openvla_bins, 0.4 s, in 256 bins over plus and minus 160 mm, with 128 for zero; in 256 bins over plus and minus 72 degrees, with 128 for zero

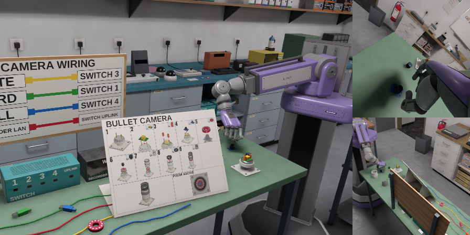R 238 102 1397, -10 94 32, 45 33 -83, 15, tips 17 24 104, 17 71 105, 7 36 86, -8 31 78, -18 32 70. Base. Camera 604, 8 -94 -35

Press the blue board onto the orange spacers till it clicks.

127 131 132 129 129 128 41 128 128 128 128 128 128 128 128 128 128 128 128 128 128 128 128 128 128
